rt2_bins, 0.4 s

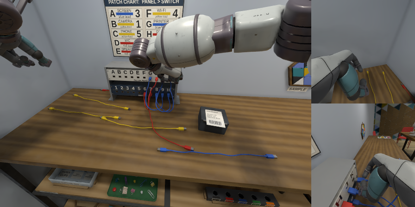R 883 -142 176, 53 -13 -84, -22 -98 1, 2, tips 24 41 133, 27 71 136, 9 56 79. L 768 386 313, 54 -11 -83, -19 -98 1, 14, tips 24 -34 133, 26 -82 135, 8 -54 93. Base. Head -5 34. Camera 263 -7 460, 83 -7 -56, -9 -100 0

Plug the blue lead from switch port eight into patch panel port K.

0 133 126 127 128 128 126 255 129 132 126 129 123 126 128 128 128 128 128 128 128 128 128 224 128 128 128 128 128 128 128 128 128 128 128 128 128 128
